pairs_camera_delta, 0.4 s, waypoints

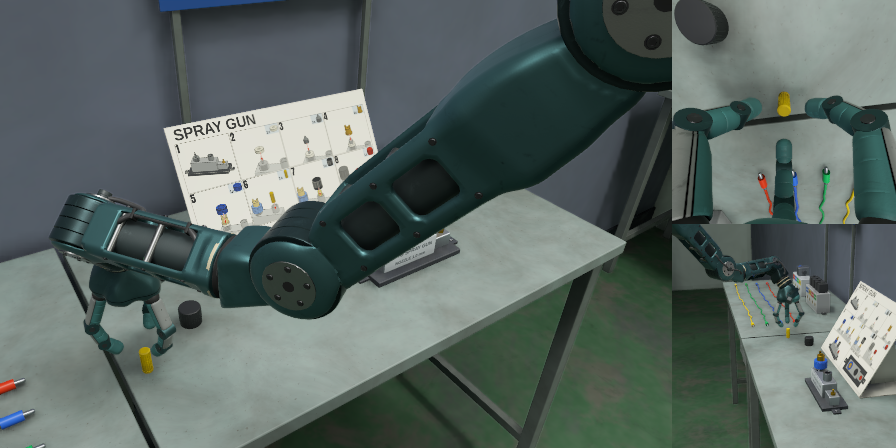R -279 162 804, -4 84 54, -5 53 -84, 49, tips 0 -34 152, 28 16 152, -29 17 153. Base. Camera 1498, 4 -84 -54

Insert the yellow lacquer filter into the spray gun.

position x=-1 y=+2 z=+1 grip=-8 thumb thumb_x=+0 thumb_y=+4 thumb_z=+0 index index_x=-4 index_y=-2 index_z=+0 middle middle_x=+5 middle_y=-3 middle_z=-1 | base forward=+0 left=+0 turn_left=+0.0
